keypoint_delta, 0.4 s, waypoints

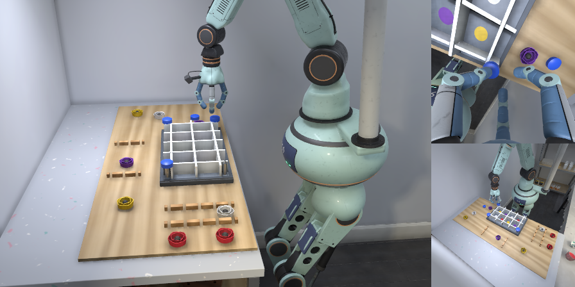R -14 575 1429, 0 100 0, -3 0 100, 41, tips 0 -29 146, 25 14 147, -24 14 146. Base. Camera 685, 0 45 89, 100 0 0

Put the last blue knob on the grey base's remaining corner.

R449508594506501496496500506t500498500i502502500m498501500 B500500500
